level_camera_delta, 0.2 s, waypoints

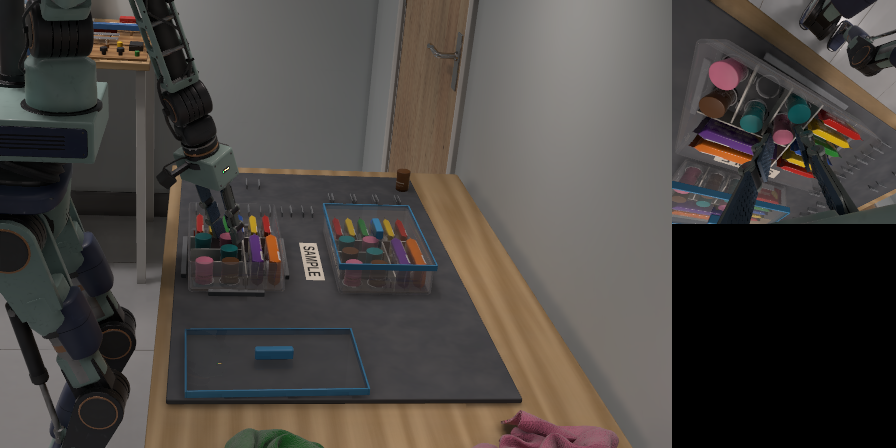R -145 747 1622, 24 94 25, -80 5 60, 36. Base. Camera 822, 3 41 91, 100 -8 0

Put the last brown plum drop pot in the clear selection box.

R509450510499501500510 B500500500
